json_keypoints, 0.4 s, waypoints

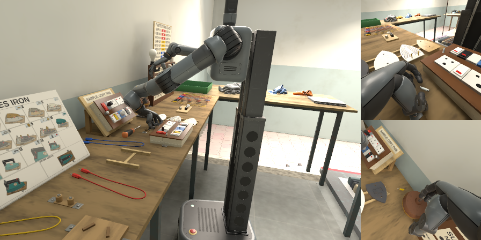R 440 -432 253, 0 0 -100, 98 17 0, 71, tips 16 3 124, 28 91 125, 6 91 125, -13 40 66. L 393 -34 0, -39 33 -86, 51 85 9, 11, tips 17 -27 107, 26 -66 109, 6 -44 75, -13 -40 67. Base. Camera 233 1245 463, 2 -95 -30, -100 -4 6
{"right": {"points": [440.3, -432.3, 372.8, 395.3, -439.7, 252.7, 485.4, -423.9, 252.8], "thumb": [16.4, 2.8, 123.9], "index": [27.6, 90.6, 124.6], "middle": [5.6, 91.0, 124.5], "ring": [-13.1, 40.3, 66.2]}, "left": {"points": [440.0, -74.0, 103.1, 400.9, -20.7, 1.7, 384.8, -47.4, -1.3], "thumb": [17.4, -26.9, 107.4], "index": [25.6, -65.5, 109.2], "middle": [5.6, -43.8, 75.2], "ring": [-13.1, -39.8, 66.6]}, "base": [0.0, 0.0, 0.000]}

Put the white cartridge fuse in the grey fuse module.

{"right": {"points": [441.2, -432.5, 372.5, 396.0, -439.8, 252.5, 486.1, -424.0, 252.5], "thumb": [16.5, 2.6, 123.9], "index": [27.2, 90.8, 124.5], "middle": [5.6, 91.2, 124.5], "ring": [-13.2, 40.2, 66.3]}, "left": {"points": [441.0, -74.2, 99.7, 398.9, -23.5, -1.2, 387.3, -42.7, -3.5], "thumb": [17.4, -31.6, 107.4], "index": [25.3, -56.7, 109.2], "middle": [5.6, -44.6, 74.7], "ring": [-13.1, -40.2, 67.2]}, "base": [0.1, 0.0, -0.001]}
